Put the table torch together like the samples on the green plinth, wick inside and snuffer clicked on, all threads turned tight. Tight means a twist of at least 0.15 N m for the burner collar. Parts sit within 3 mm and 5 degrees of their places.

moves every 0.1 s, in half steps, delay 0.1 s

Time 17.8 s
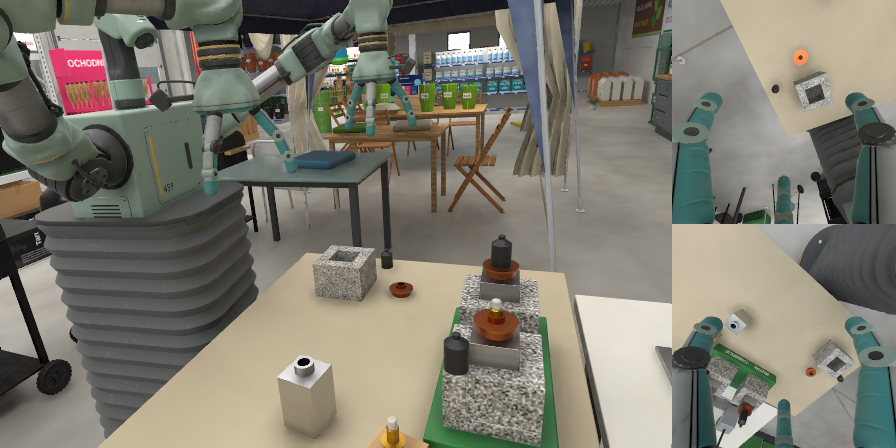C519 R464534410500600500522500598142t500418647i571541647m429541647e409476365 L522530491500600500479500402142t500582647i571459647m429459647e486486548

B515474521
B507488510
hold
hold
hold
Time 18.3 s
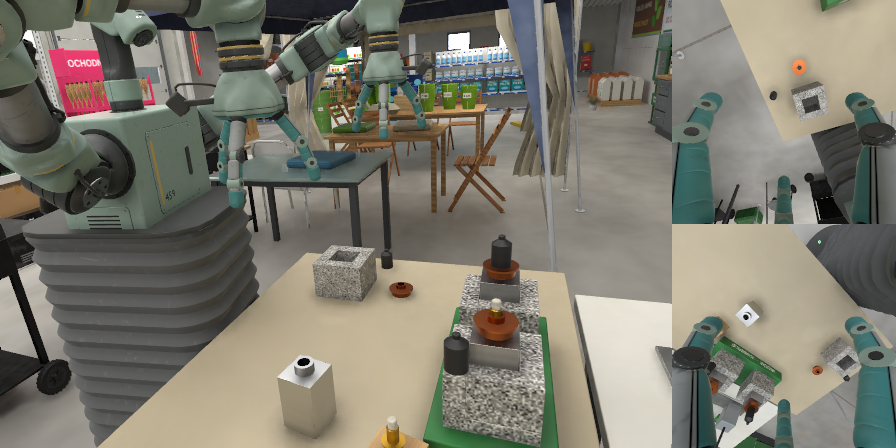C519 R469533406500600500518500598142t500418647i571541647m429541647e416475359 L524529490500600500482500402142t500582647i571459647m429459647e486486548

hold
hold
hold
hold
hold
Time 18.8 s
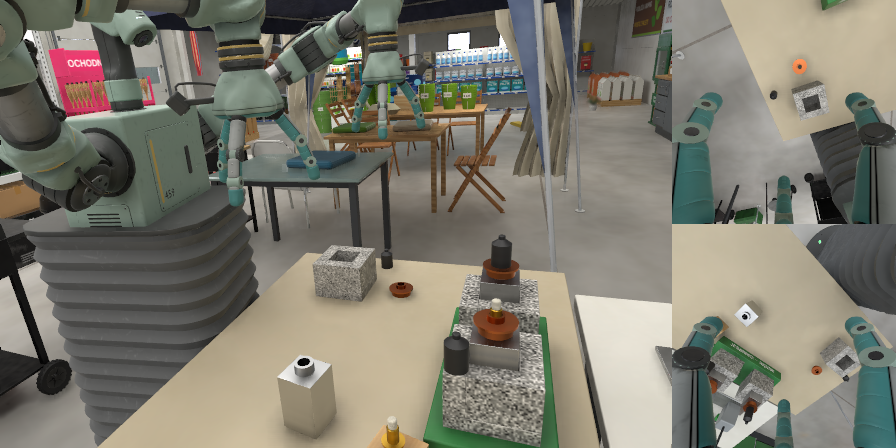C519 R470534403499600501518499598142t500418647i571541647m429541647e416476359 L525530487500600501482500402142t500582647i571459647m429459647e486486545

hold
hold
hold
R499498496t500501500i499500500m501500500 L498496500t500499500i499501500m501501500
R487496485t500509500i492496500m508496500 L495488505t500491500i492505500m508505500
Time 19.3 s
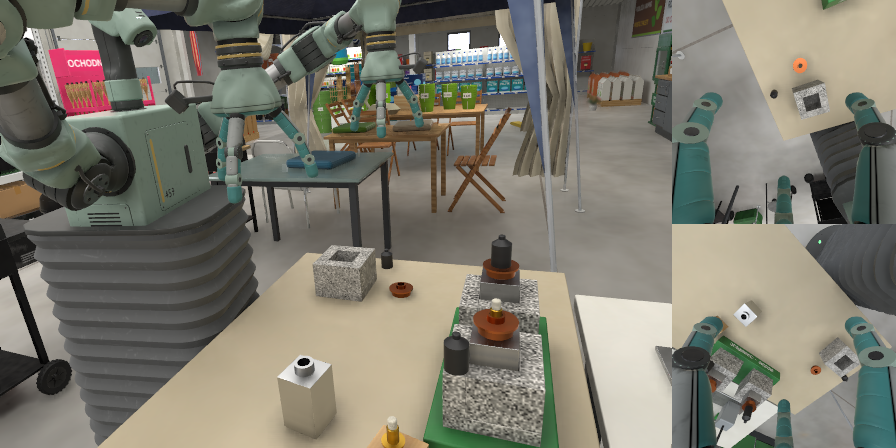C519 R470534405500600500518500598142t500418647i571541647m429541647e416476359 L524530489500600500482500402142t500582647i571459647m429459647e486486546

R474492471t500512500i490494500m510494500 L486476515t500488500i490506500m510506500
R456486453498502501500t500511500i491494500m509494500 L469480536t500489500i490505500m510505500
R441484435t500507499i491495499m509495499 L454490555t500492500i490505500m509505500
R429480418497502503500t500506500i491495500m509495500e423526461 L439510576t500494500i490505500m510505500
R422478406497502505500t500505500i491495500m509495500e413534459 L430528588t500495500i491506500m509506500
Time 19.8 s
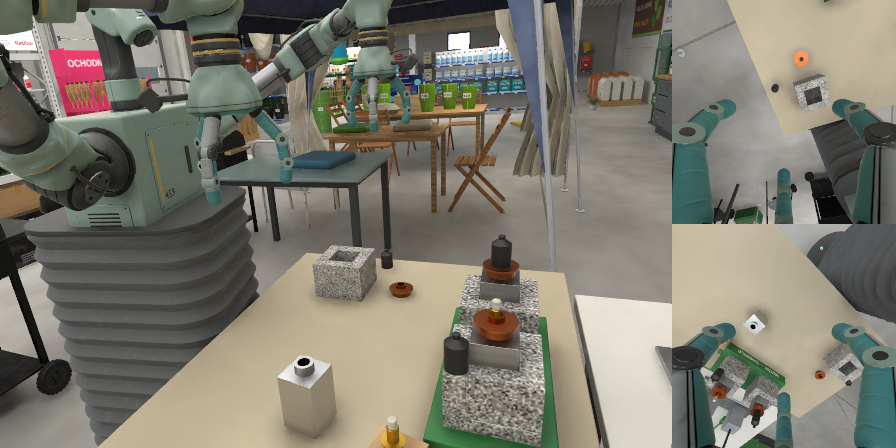C519 R461532393499600500519501598113t500434647i555532647m445532647e404479353 L518528496500600500482500402112t500566647i555468647m445468647e483485556

R417478398497502505500t500506500i490494500m510494500e410538462 L422542597t500495500i491506500m509506500
R416478396497504505500t500507500i490494500m510494500e407538468 L419550600t500493500i490506500m510506500
R416478394497504505500t500508500i490494500m510494500e409536475 L418552602t500492500i490506500m510505500
R414478395t500508500i490494500m510494500e411534483 L418552602t500491500i491505500m509505500
R413482397497502505500t500508500i490494500m510494500e412532490 L419552600t500492500i496502500m504502500
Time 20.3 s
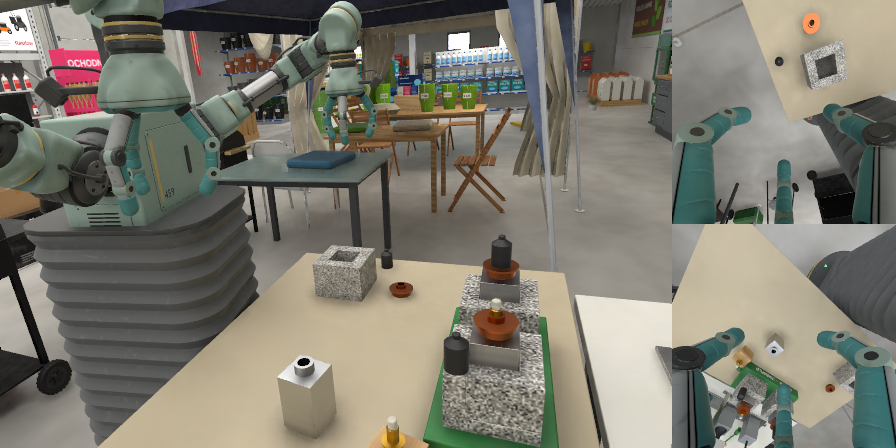C519 R443528371496600499521502598083t500445647i540523647m460523647e383488345 L501538517501600500482500402083t500555647i541477647m459476647e476494581

R414490402497504503500t500508500i490494500m510494500 L419554600t500492500i497502500m504502500
R423504418498506501500t500509500i489494500m511494500e420530500 L420558596t500492500
R433522437500506498500t500512500i495497500m505497500e426532501 L425562593t500497499i493504499m506504499
R447540465503508497500t500512500i496498500m504498500e437542497 L434564581t500489498i483510496m517510496
R462554487506508493500t500512500i498499500m502499500e453560489 L448562566t500496499i496502499m503502499
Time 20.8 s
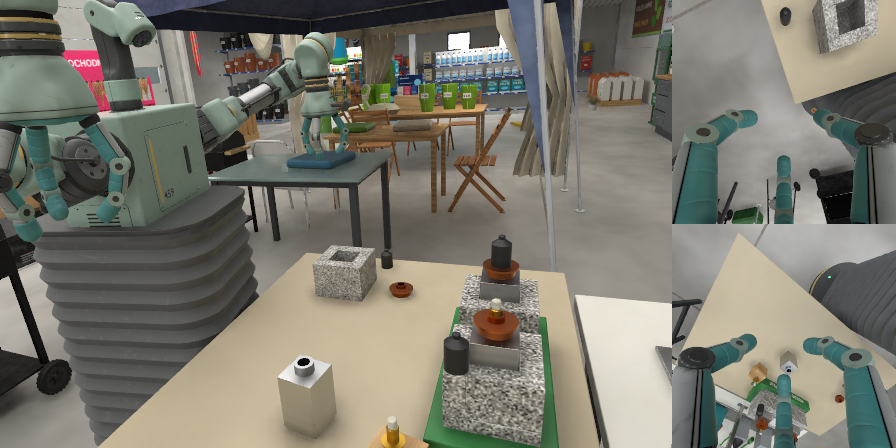C519 R428530355497600500524501597054t500461647i529517647m471517647e365497344 L485551537501600500482500402062t500544646i532482646m468482646e462506602

R476560507508508494500t500505498i490494497m510494497e471566485 L463556543t500499501i506497501m495497501
R488560518508506492500t500503500i499499500m501499500e478562487 L480546524t500503501
R495552521508504494500t500506499i493496498m507496498e486552489 L491528510i506496501
R499546522506504493500t500514496i486492494m513492494
R504548528506504493500t500500501i503502501m497502501
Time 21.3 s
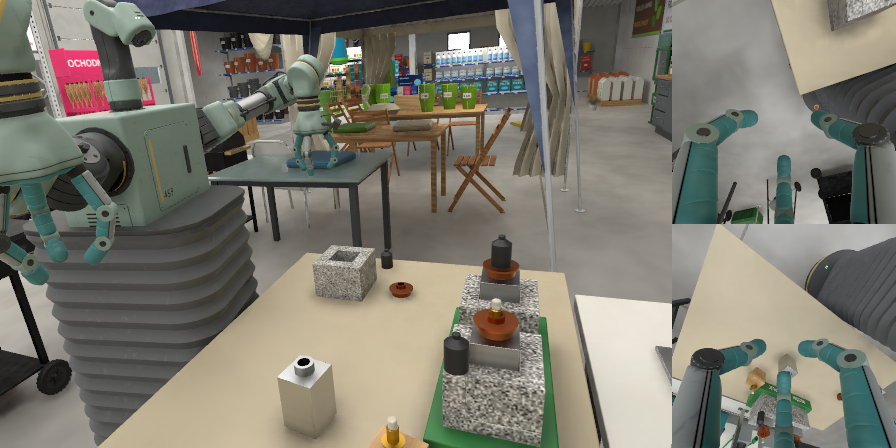C519 R426542357503600506529494596031t500473645i519511644m481511644e360509342 L481560542500600500482500402069t500543647i537479647m464479647e457512608

R512560536506502493500
R531574544508498492500t500493502
R555582548506496493500 L498498501
R579578547503490495500m498501500
R599570542499484498500
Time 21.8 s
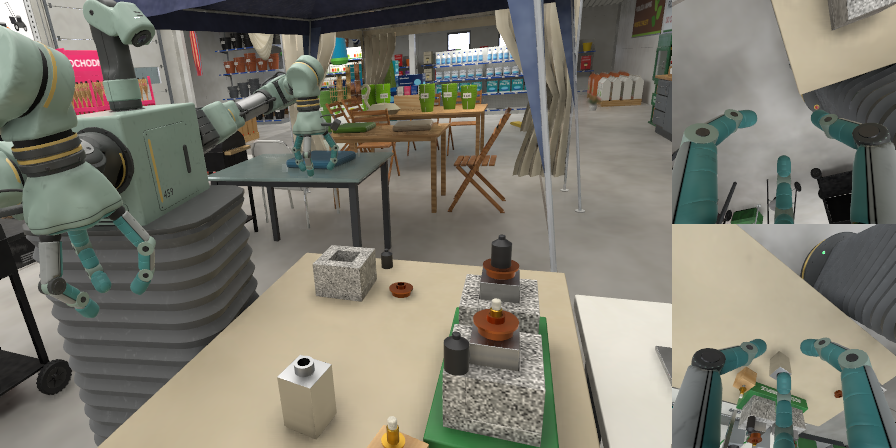C519 R434558366507599510527489596045t500469646i526515647m474515647e367520338 L480560543500600500482500402069t500543647i537478647m463479647e457512608

R615556535496478499500e666600477
R624544531492474500500e676596492
R629534528489474504500e677568509
R629532526488472505500e662534520
R628534524488472505500e643510528
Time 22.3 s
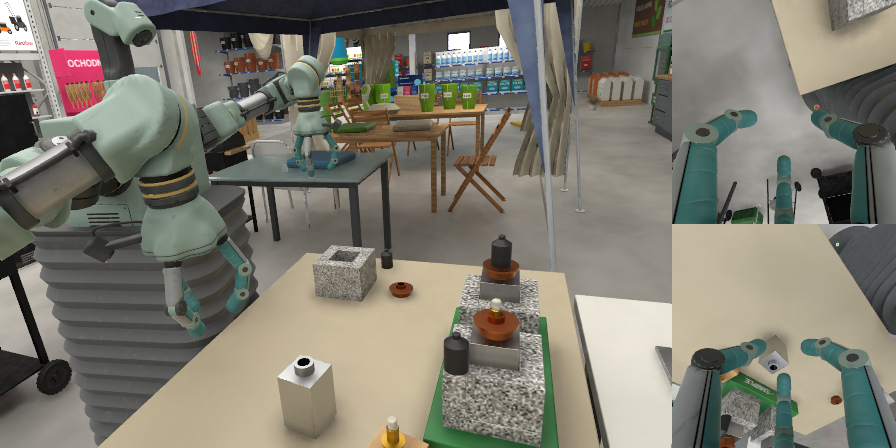C519 R460568372504600506509493599046t500469646i526515647m473515647e402537336 L481560542500600500482500402069t500543647i537478647m463479647e457512608

R620542522488474505500e622502531
R601550518491478504500e599508532
R577558512493484503500e572518527
R546556507496490501500
R522548503
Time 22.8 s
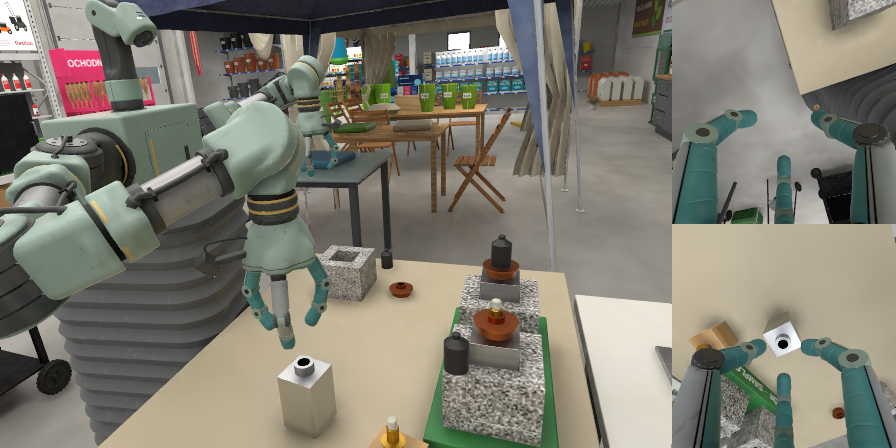C519 R481579375499600500494499600046t500469646i526515647m473515647e422539342 L481560543500600500482500402069t500543647i537478647m463479647e456512608

R506530501
hold
hold
hold
hold
hold
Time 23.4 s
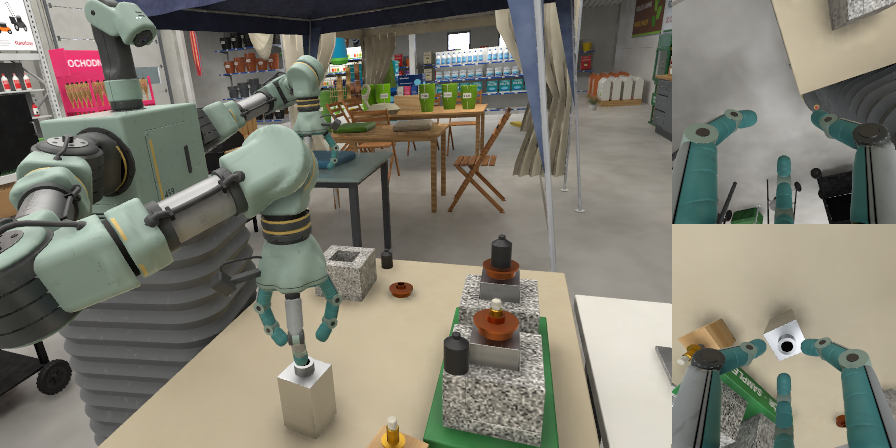C519 R482583376500600500493500600046t500469646i526515647m473515647e422541343 L481560543500600500482500402069t500543647i537478647m463479647e456512608

hold
R496494501 L496496501
hold
L496496501
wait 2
R498504501
R497516505
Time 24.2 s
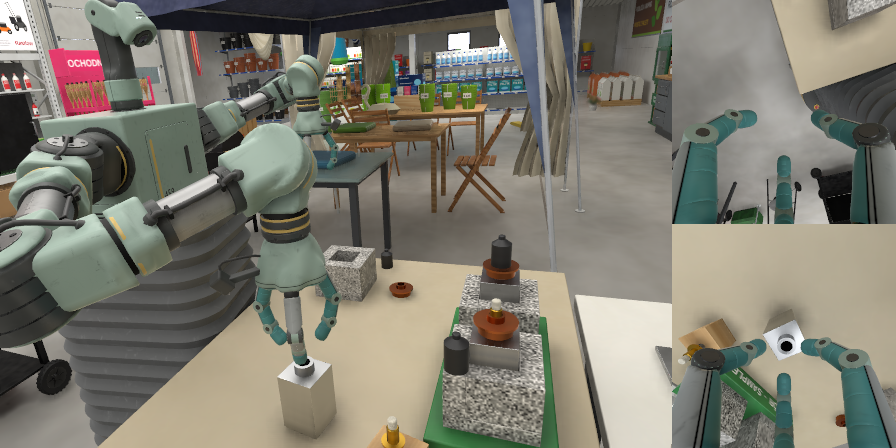C519 R482583376500600500493500600046t500469646i526515647m473515647e422541343 L480560543500600500482500402069t500543647i537478647m463479647e456512608

R496530507
R496540507
R497540505t500501500i497498499m503499499
R497534503t500508498i489494496m510494496
R498522501t500507500i494496500m506497500
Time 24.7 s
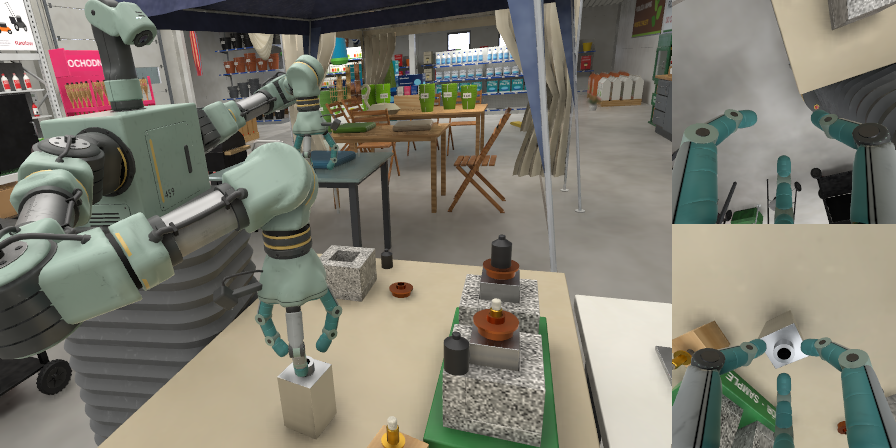C519 R482590377500600500493500600043t500469646i525514646m475515646e421545343 L480560543500600500482500402069t500543647i537478647m463479647e456512608

Rt500510501i492495501m508495501
Rt500509501i493496502m507496502
Rt500502499i497499499m502499499
Rt500508496i488493493m511494494
Rt500516491i479488486m520488487
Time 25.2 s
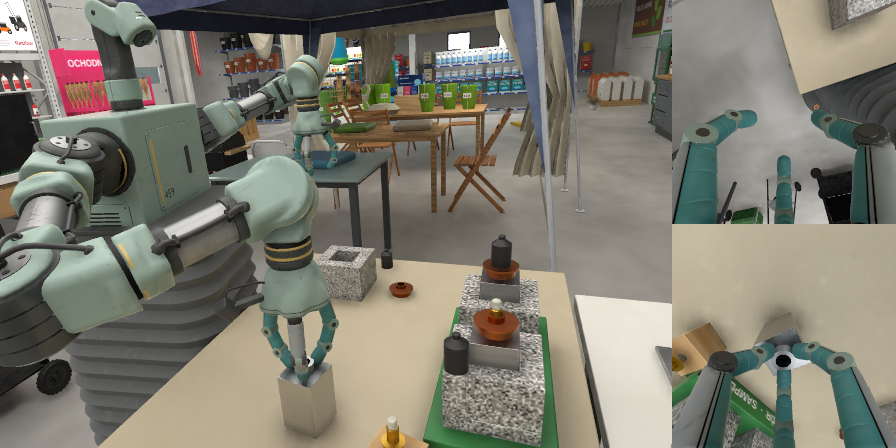C519 R482592377500600500493500600024t500479646i517509647m482510646e421546343 L480560543500600500482500402069t500543647i537478647m463479647e456512608

Rt500519490i475486483m525486484
hold
Ri477487485
Rm524487485
hold
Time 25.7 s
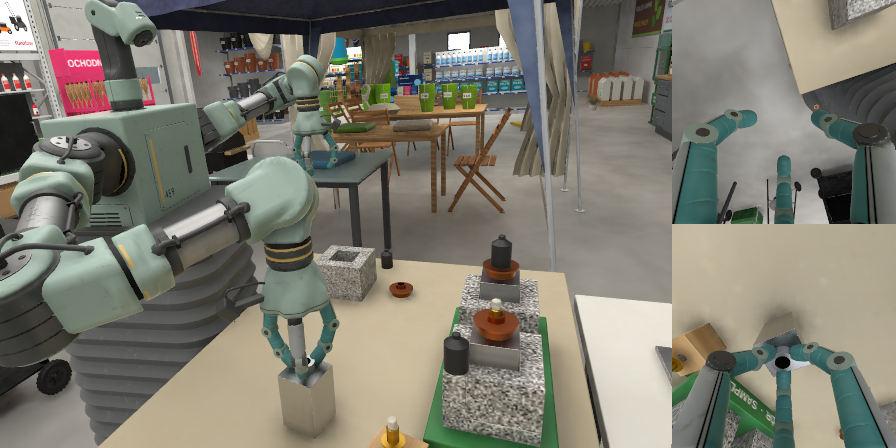C519 R482593377500600500493500600020t500481645i515507645m483509645e421546343 L480560543500600500482500402069t500543647i537478647m463479647e456512608

hold
R498488501
R500470502
R499448512500498498500
R501432529500496498500
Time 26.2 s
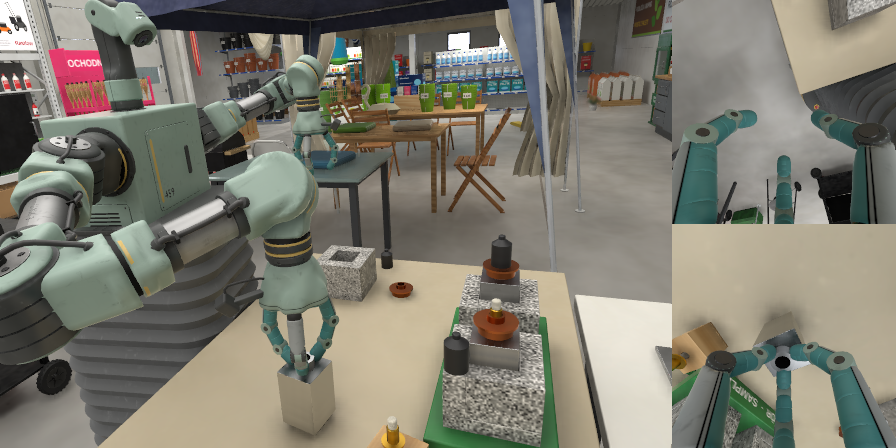C519 R482589377500600500493500600020t500481645i515507645m483509645e422544343 L480560543500600500482500402069t500543647i537478647m463479647e456512608

R503424556501494496500
R509424584501494496500
R512432608503494497500
R514444624503494497500
R514454631503494497500
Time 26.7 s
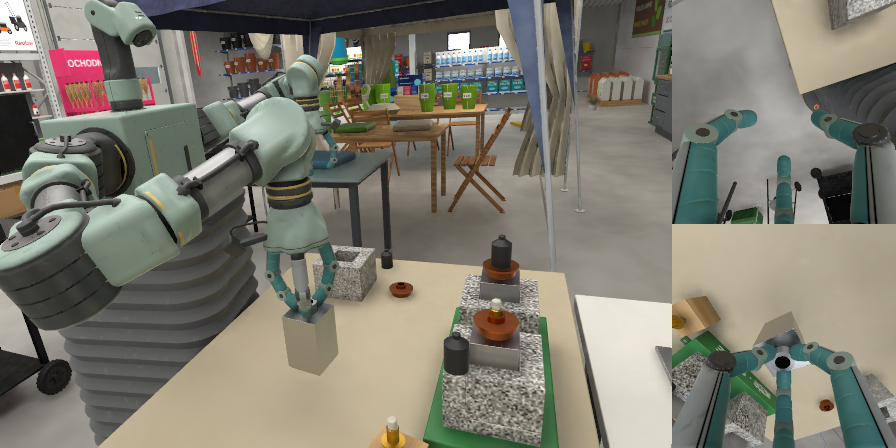C519 R484575395503600501489499599020t500481645i515507645m483509645e434538349 L480560543500600500482500402069t500543647i537478647m463479647e456512608

R514460635501494496500
R514464635501494496500
R514466635503494497500
R514466635503494497500
R514466635503494495500
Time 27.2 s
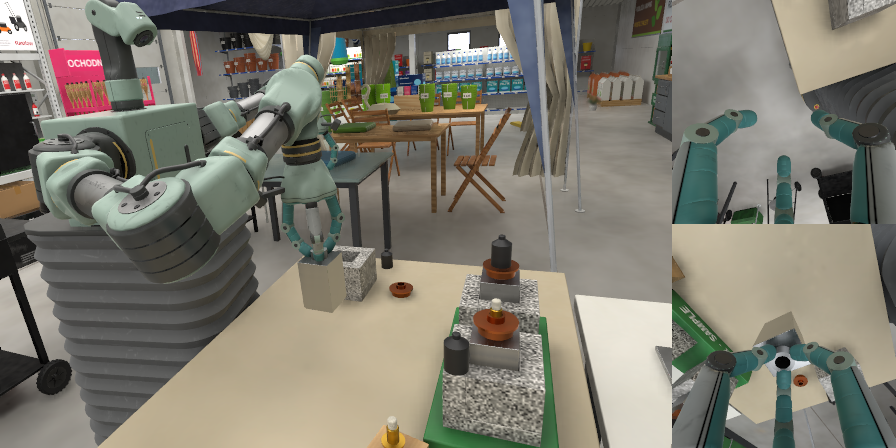C519 R488567424505600502485499599020t500481645i515507645m483509645e455535365 L480560543500600500482500402069t500543647i537478647m463479647e456512608

R514466635501494494500
R514466635501494494500
R514466635503494497500
R514466635503494497500
R512474632503494495500
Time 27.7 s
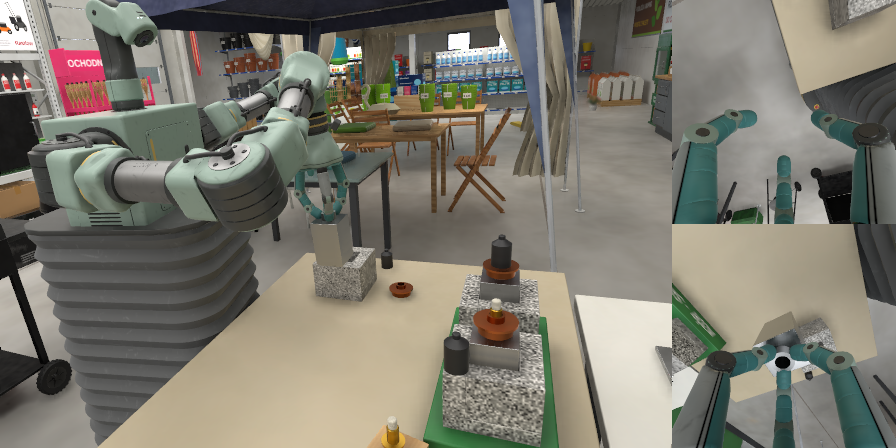C519 R492561453508600503480498598020t500481645i515507645m483509645e471530389 L480560543500600500482500402069t500543647i537478647m463479647e456512608

R513486628501494494500
R510504613501494494500
R508524590503494495500
R504536561
R500542533503496497500
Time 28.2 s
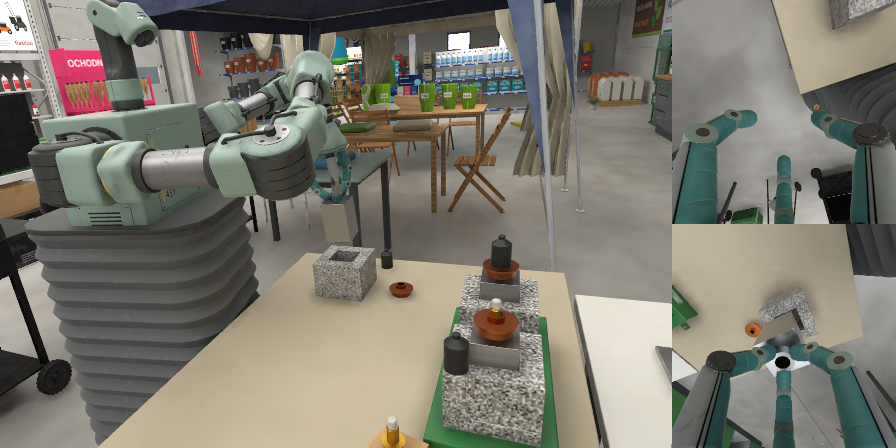C519 R494562476511599505476498597020t500481645i515507645m483509645e477530409 L480560543500600500482500402069t500543647i537478647m463479647e456512608

R499536514
R497524503
R498514500500498498500
hold
R499502498
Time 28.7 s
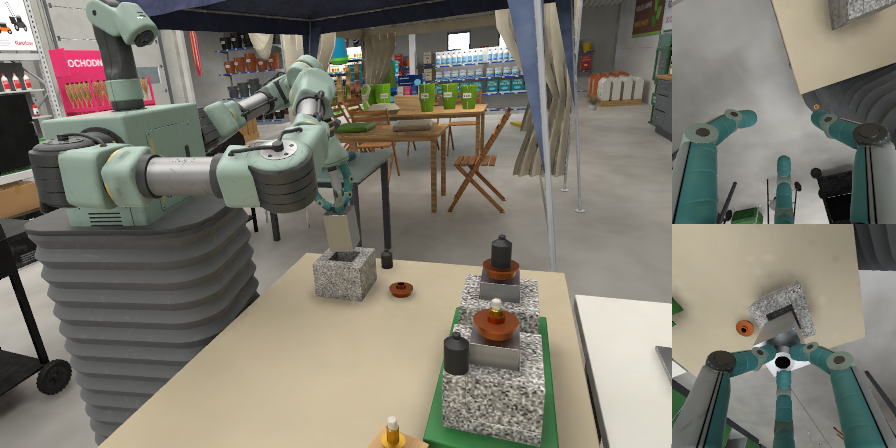C519 R495568478512599505475498597020t500481645i515507645m483509645e477535410 L480560543500600500482500402069t500543647i537478647m463479647e456512608

hold
R497498497
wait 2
R495504497500504498500
R491512494499508496500
R493518494499508496500e498508491
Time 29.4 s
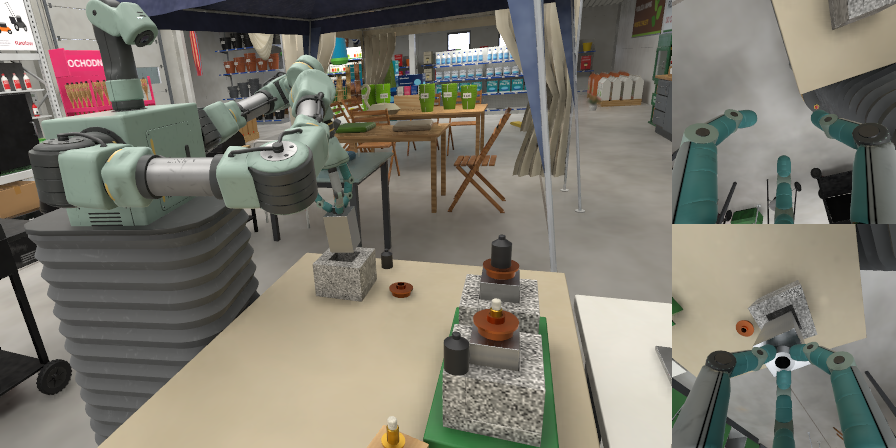C519 R495569478513599505475498597020t500482645i515507645m483509645e477536410 L480560543500600500482500402069t500543647i537478647m463479647e456512608

R495516495e498500489
R497512497500502498500e498498489
R493508496e499500496
R489504495500500500500e499498496
R485502492500500502500e499494496
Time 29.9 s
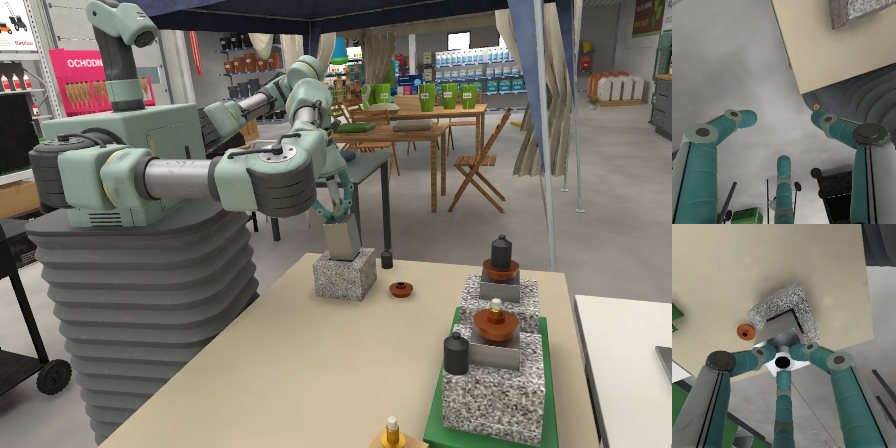C519 R494573477515599504478499598020t500482645i515507645m483509645e477536408 L480560543500600500482500402069t500543647i537478647m463479647e456512608

R491502496498500508500e500484498
R500502500495500511500
R511502505494500515500
R515504506494500515500e505480522
R513508505495500513500e504488519
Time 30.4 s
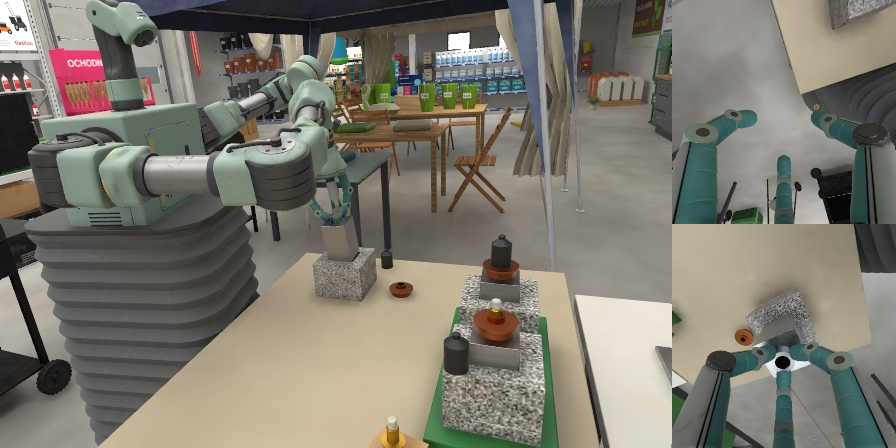C519 R494574477508600502478500598020t500481645i515507645m483509645e477532410 L480560543500600500482500402069t500543647i537478647m463479647e456512608

R512510503496500509500
R506506501
hold
hold
hold
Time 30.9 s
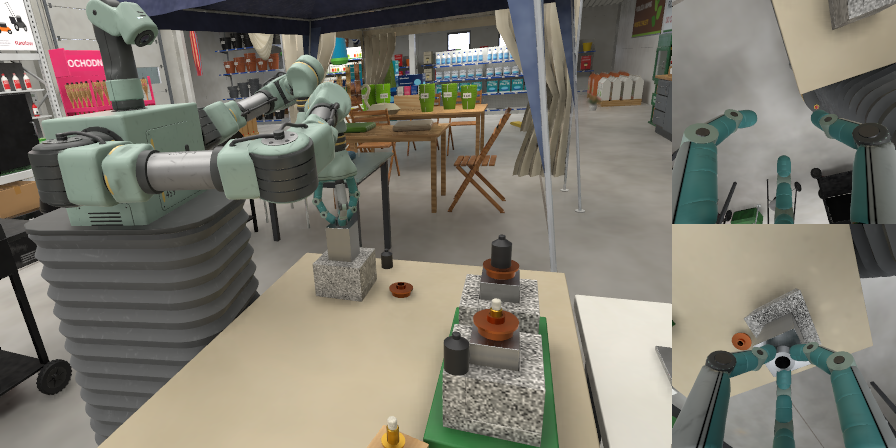C519 R496576478503600499478501598020t500481645i515507645m483509645e477532412 L480560543500600500482500402069t500543647i537478647m463479647e456512608

R496506499
R496522499
R497538497
R499550498
R499550498
R498544500
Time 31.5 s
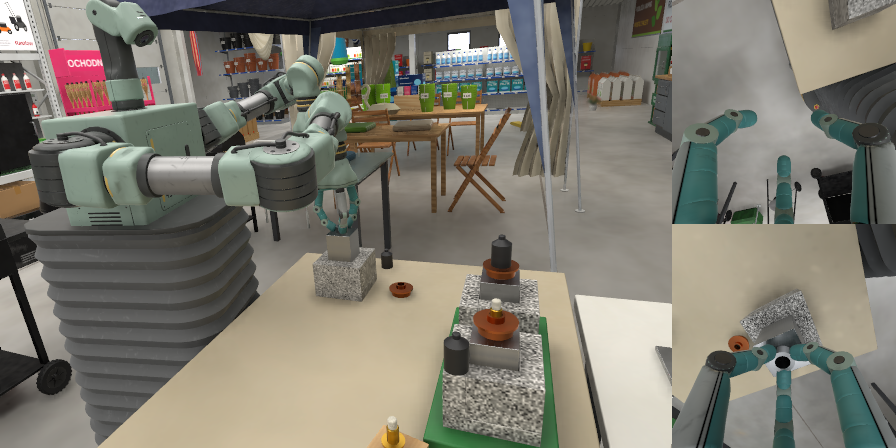C519 R496583478503600499478501598020t500481645i515507645m483509645e477537412 L480560543500600500482500402069t500543647i537478647m463479647e456512608

R498530500t500509496i488494494m513493494
Rt500499500i499500500m501500500
Rt500499500i501501500m499501500
Rt500498500i502501500m498501500
Rt500497500i503502500m497502500
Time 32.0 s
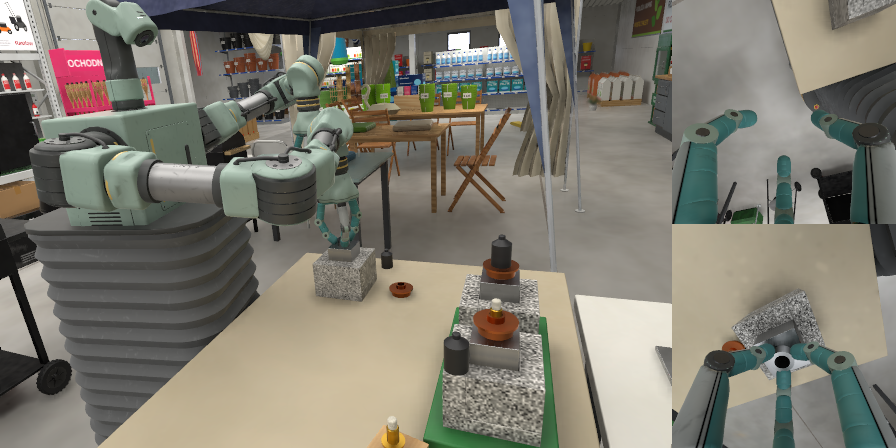C519 R496588478503600499478501598024t500479645i516508646m482510646e477540412 L480560543500600500482500402069t500543647i537478647m463479647e456512608

Rt500494500i507505500m495503500
Rt500493501i507505501m495503501
Rt500496501
R497494497t500498501i504503501
R497480497i504503501m499501500
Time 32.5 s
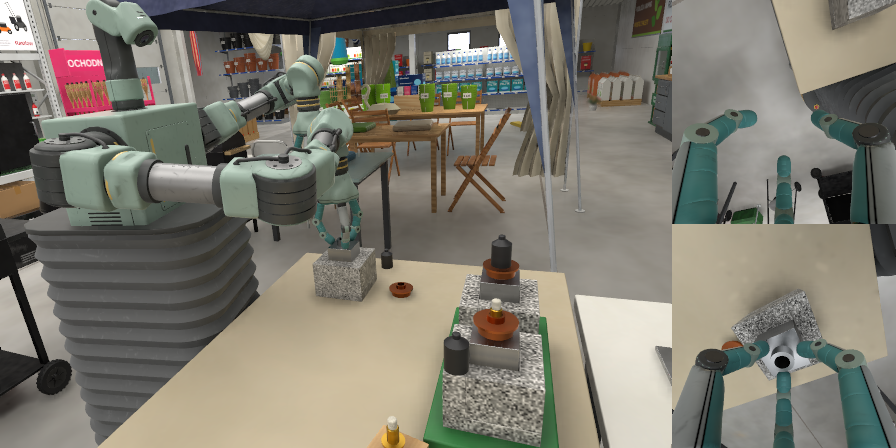C519 R496588478503600499478501598038t500472646i523513646m476513647e477540412 L480560543500600500482500402069t500543647i537478647m463479647e456512608

R497462497m499501500
R498442491500498500500i501501500
R498432481t500504500i496498500m504498500
R502430455500496500500t500505500m504498500
R505436427500496500500
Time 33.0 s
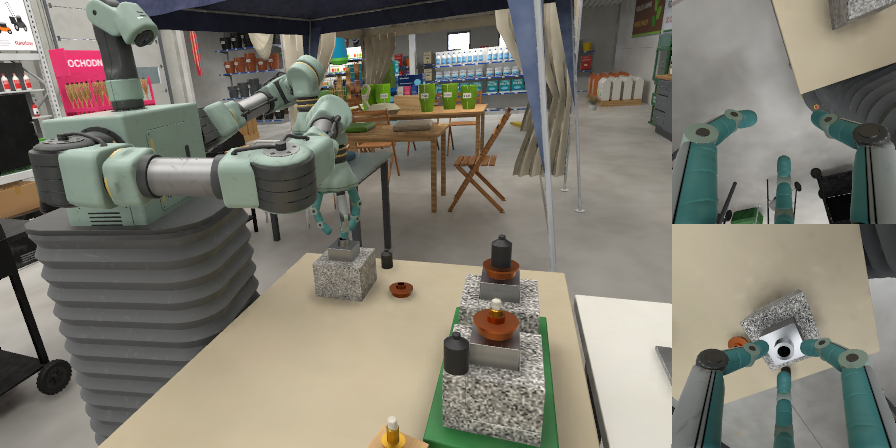C519 R496579477503600499477501597038t500474647i524514647m477513647e477532409 L480560543500600500482500402069t500543647i537478647m463479647e456512608

R507452399500494502500t500503499i496498499m504498499
R510466379t500501500i498499500m501500500
R511480367500494502500t500499500i499499500
R510488363
R510494363500494500500t500499500m499500500
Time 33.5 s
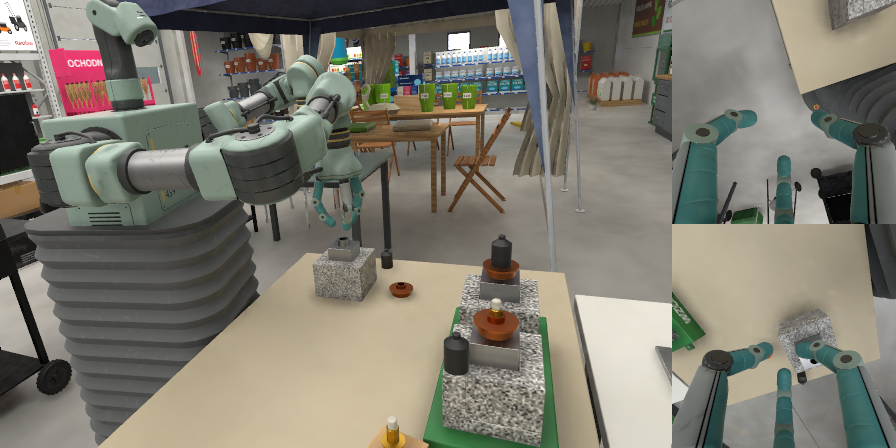C519 R499571454502600499474501596031t500476646i521512646m480512646e470526388 L480560543500600500482500402069t500543647i537478647m463479647e456512608

R510496363
R510498363500496500500
R512496363500496500500
R512496361500494500500
R512496361
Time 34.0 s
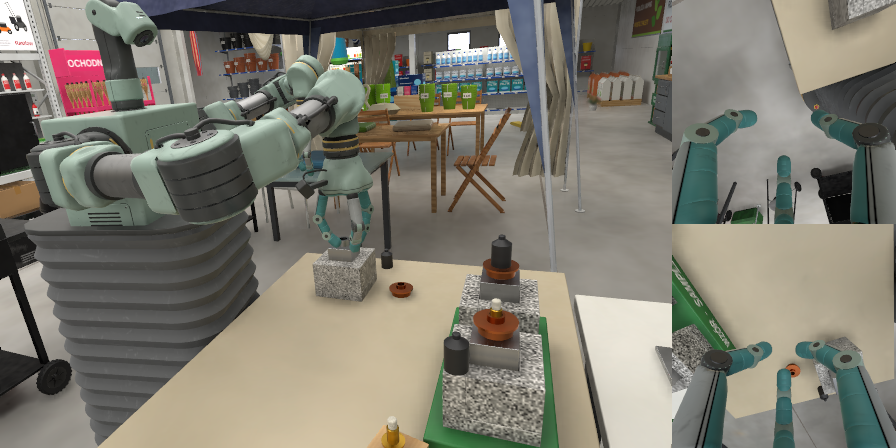C519 R501570425502600500470500596032t500476646i521512646m479512646e457524368 L480560543500600500482500402069t500543647i537478647m463479647e456512608

R510496361500494502500
R510498363
R510498363500494500500
R512496363
R510496363498496500500
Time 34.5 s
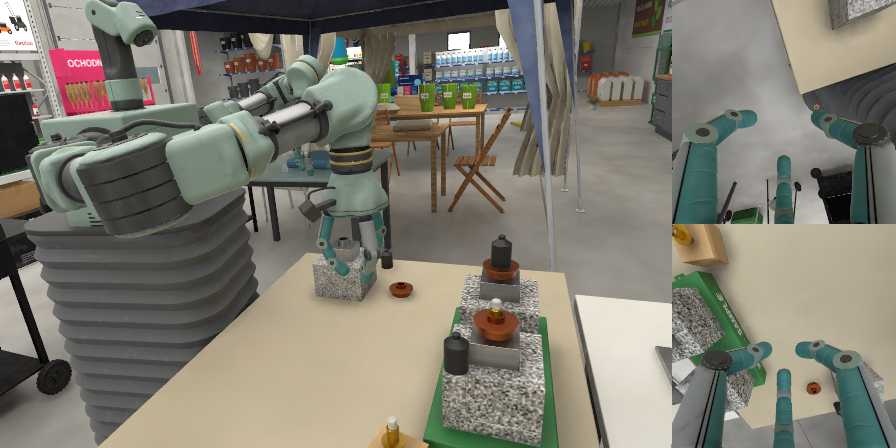C519 R504570395501600501467500594032t500476646i521512646m479512646e444522356 L480560543500600500482500402069t500543647i537478647m463479647e456512608

R510496363498496501500
R512498363498494500500
R511502365
R510512369500496500500
R509522375500496500500
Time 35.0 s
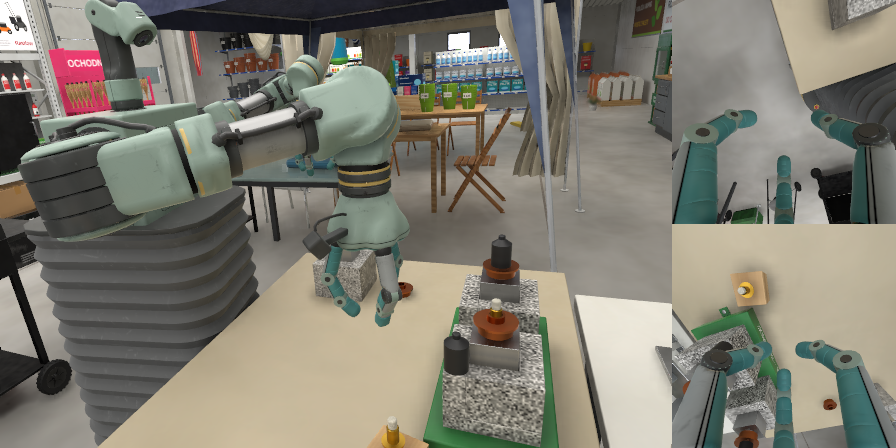C519 R507570366500600501463500593032t500476646i521512646m479512646e438520351 L480560543500600500482500402069t500543647i537478647m463479647e456512608

R506540397498494500500
R504550423498494500500
R502552455
R501544478498496500500
R499530494
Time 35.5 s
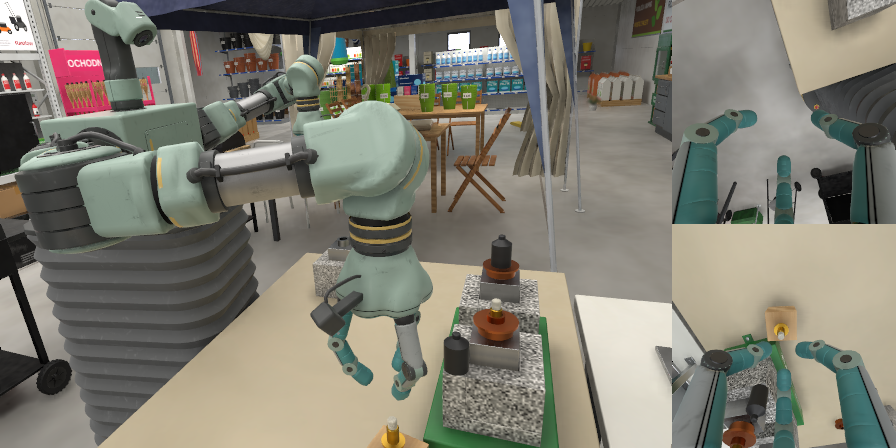C519 R509580347500600501460499592032t500476646i521512646m479512646e438525351 L480560543500600500482500402069t500543647i537478647m463479647e456512608

R498520500
R496510501500500500500
hold
hold
hold
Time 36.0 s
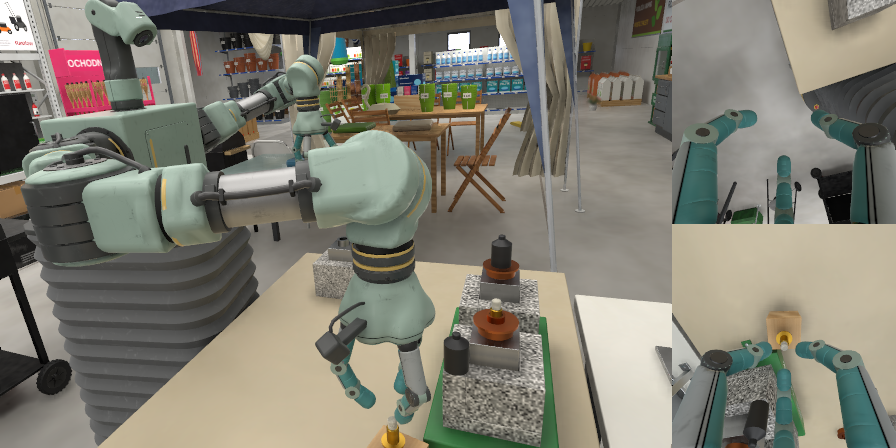C519 R509584347500600500459500591032t500476646i521512646m479512646e438526351 L480560543500600500482500402069t500543647i537478647m463479647e456512608

hold
R498506501
R497520503
R497536503
R497546503
R497548503t500501500i498499500m502499500
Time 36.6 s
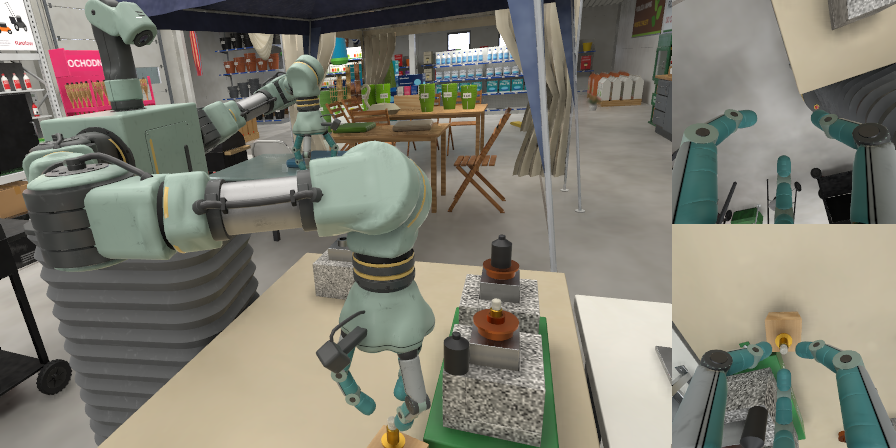C519 R509588347500600500459500591032t500476646i521512646m479512646e438529351 L480560543500600500482500402069t500543647i537478647m463479647e456512608

R498540501t500506498i493496497m507496497
R498526501t500505500i496498500m504498500
Rm503498501
Rt500502501i499499501m502499501
R498498501t500504501i497498501m503498501
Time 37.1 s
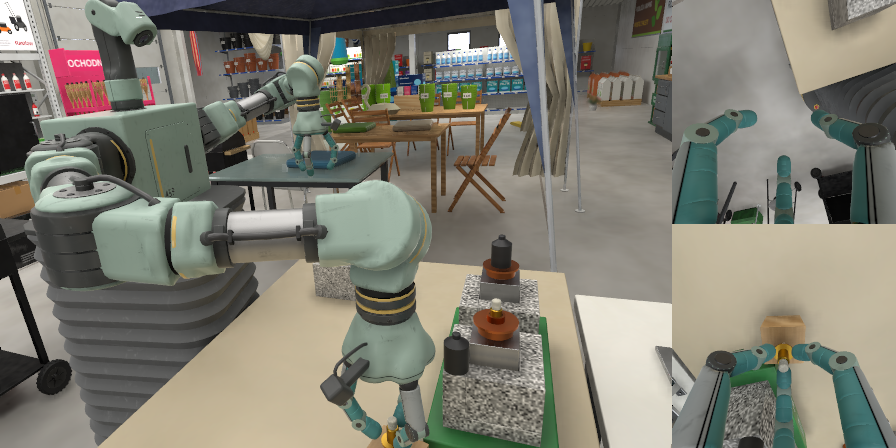C519 R509595347500600500459500591022t500481646i516510646m484509647e438532351 L480560543500600500482500402069t500543647i537478647m463479647e456512608

Rt500504500m504498500
Rt500505500i496498500m504497500
Rt500505500i495497500m505497500
Rt500505500i495497500m505497500
Rt500502499i497498498m503498498
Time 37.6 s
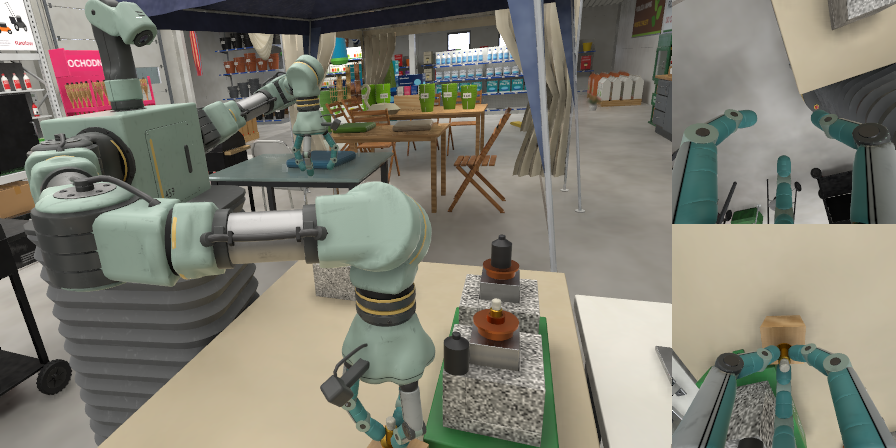C519 R509595347500600500459500591011t500487647i512507647m488506647e438532351 L480560543500600500482500402069t500543647i537478647m463479647e456512608

Rt500506496i491495494m509495494
Rt500511493i485492490m515492490
Rt500513493i484491490m516491490
R498494501m516491490
R498478501
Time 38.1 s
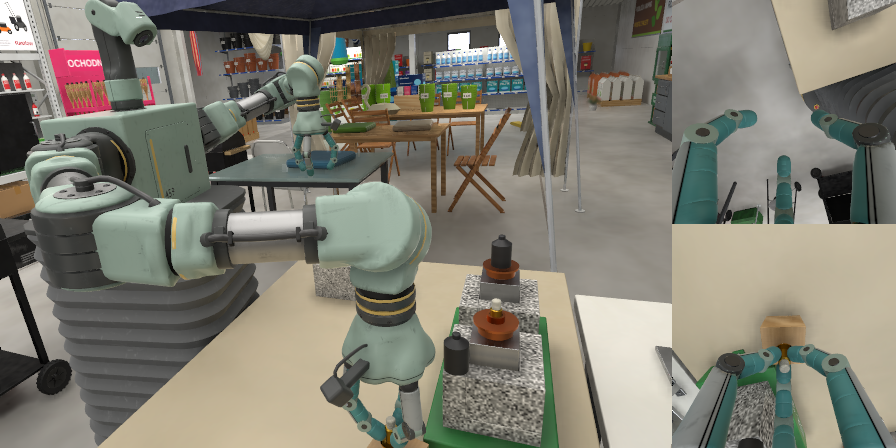C519 R509595347500600500459500591008t500488646i511506646m490506646e438532351 L480560543500600500482500402069t500543647i537478647m463479647e456512608

R498458501
R498434501
R498418501
R497408505
R497410512
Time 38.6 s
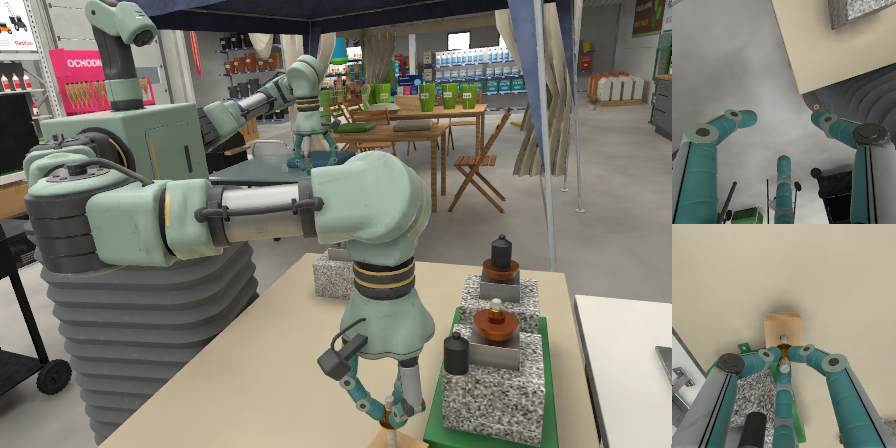C519 R509584347500600500459500591008t500488646i511506646m490506646e438525351 L480560543500600500482500402069t500543647i537478647m463479647e456512608

R495416532
R493424554
R490436584
R487448608
R485462626
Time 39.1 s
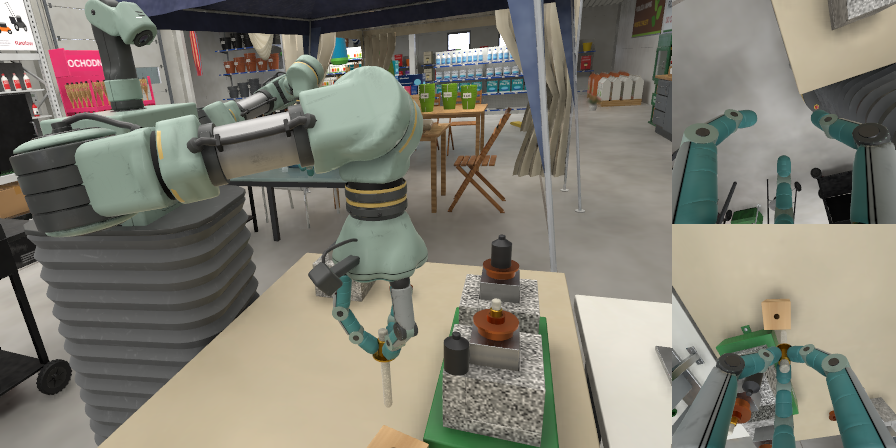C519 R508568357500600500459500591008t500488646i511506646m490506646e438517352 L480560543500600500482500402069t500543647i537478647m463479647e456512608

R485472634
R484478636
R484482636
R484484636
R484484636
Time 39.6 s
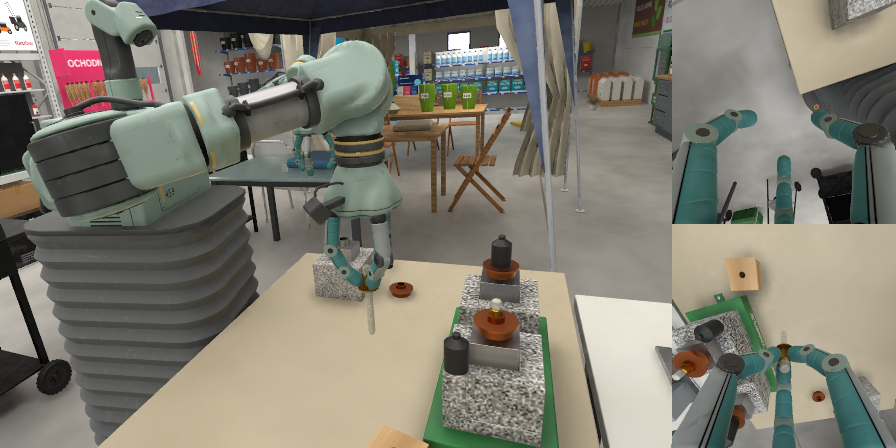C519 R505563386500600500459500591008t500488646i511506646m490506646e444516356 L480560543500600500482500402069t500543647i537478647m463479647e456512608

R484486636
R484486636
R482486636
R482484636
R483484634
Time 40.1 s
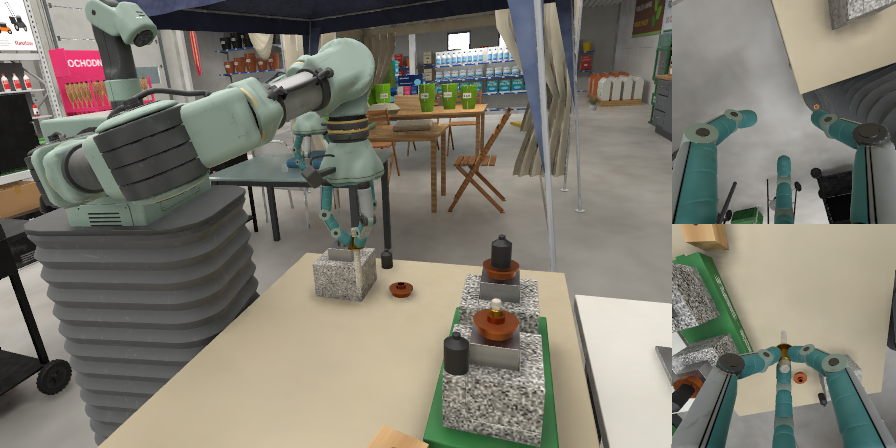C519 R503560415500600500459500591008t500488646i511506646m490506646e455515367 L480560543500600500482500402069t500543647i537478647m463479647e456512608

R485484634
R485484634
R484484636
R483486634
R483486634
